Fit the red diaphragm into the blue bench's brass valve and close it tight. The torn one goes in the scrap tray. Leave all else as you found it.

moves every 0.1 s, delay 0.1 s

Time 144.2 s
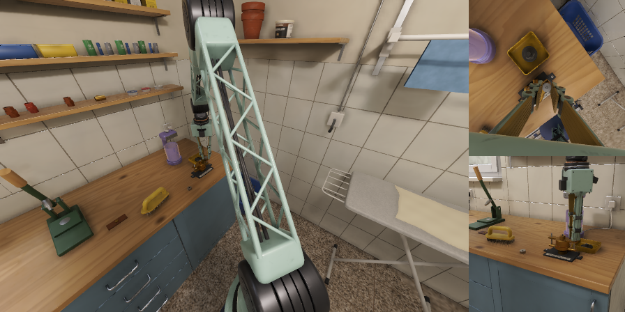C536 R456652469500600500600500500023e486489386

R499502500500538500500
R500502500500540500500
R500502500500540500500
R500502500500540500500
R499502500500540500500
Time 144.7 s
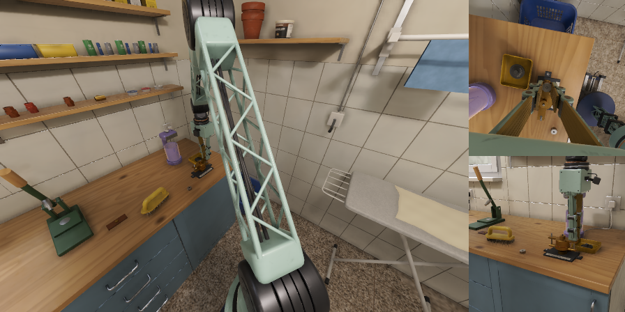C536 R456653469500600500576500434023e486489386

R499502500500540500500
R500502500500540500500
R500502500500540500500
R500502500500541500500
R499502500500540500500
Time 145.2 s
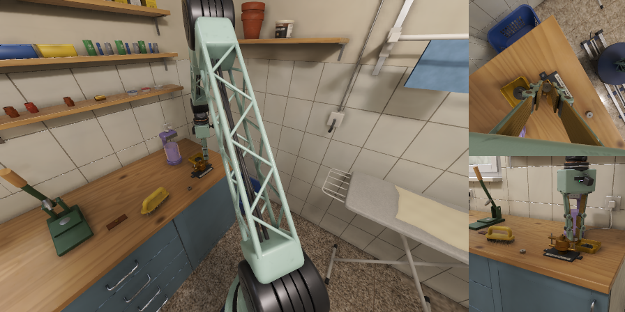C536 R456653469500600500510500401023e486489386

R499502500500540501500
R500502500500540501500
R500502500500540500500
R499502500499540500500
R499502500500540500500
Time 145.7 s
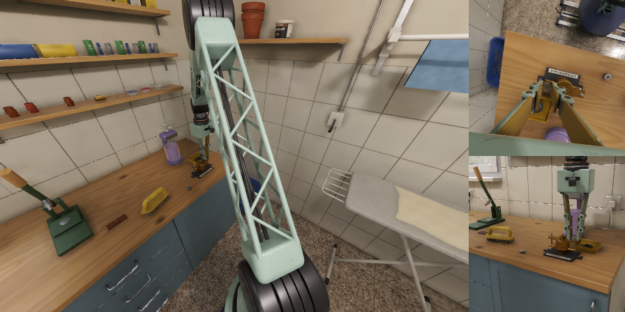C536 R456653469500600500445500416023e486489386

R500502500500540500500
R500502500500541501500
R500502500500541501500
R499502500500540500500
R499502500499540500500
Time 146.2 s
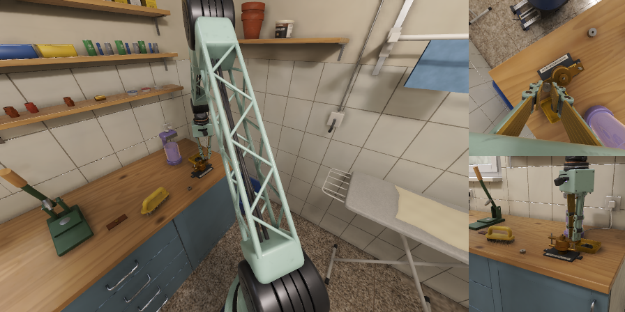C536 R456653469500600500401500484023e486489386

R500502500500540501500
R500502500500540500500
R500502500500540500500
R500502500500540500500
R500502500500540501500
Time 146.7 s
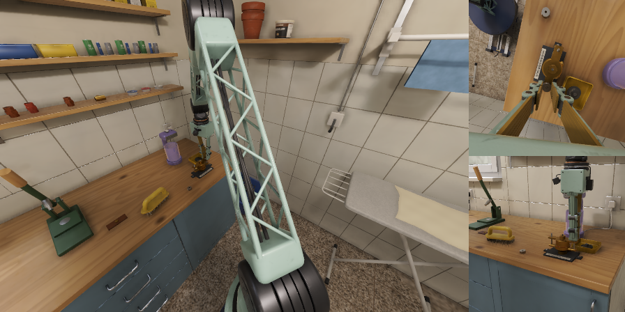C536 R456653468500600500417500556023e486489386

R500502500500540501500
R500502500500540500500
R500502500500540500500
R500502500500540500500
R500502500500540501500
